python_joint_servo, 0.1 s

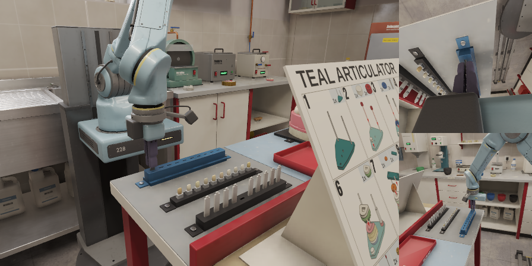R joints -12 38 -35 110 20 49 35, 531 -111 51, 1 0 -100, -100 0 -1, 2. Torso joints 531. Base. Camera 997 -347 283, -75 58 -32, 61 79 1
arm.servo_j([-0.204, 0.669, -0.610, 1.912, 0.348, 0.847, 0.614])
arm.gripper.move(0.002)
torso.move(0.531)
base.move(0.000, 0.000, 0.000)

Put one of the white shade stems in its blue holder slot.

arm.gripper.move(0.012)
